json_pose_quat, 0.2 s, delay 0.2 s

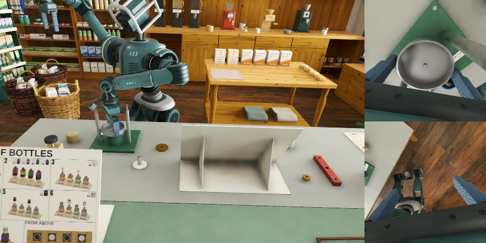R 373 -303 464, 0 0 -100, 0 -100 0, 110. L 413 252 96, 0 0 -100, -32 -95 0, 110. Base. Camera 975 1160 688, -67 -58 -47, -67 75 3
{"right": {"position": [0.373, -0.303, 0.464], "rotation": [0.000, -1.000, 0.000, 0.000], "gripper": 0.110}, "left": {"position": [0.413, 0.252, 0.096], "rotation": [0.001, 0.987, -0.160, -0.002], "gripper": 0.110}, "base": [0.000, 0.000, 0.000]}

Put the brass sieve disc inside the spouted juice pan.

{"left": {"position": [0.413, 0.252, 0.113], "rotation": [0.000, 0.987, -0.160, -0.003]}}
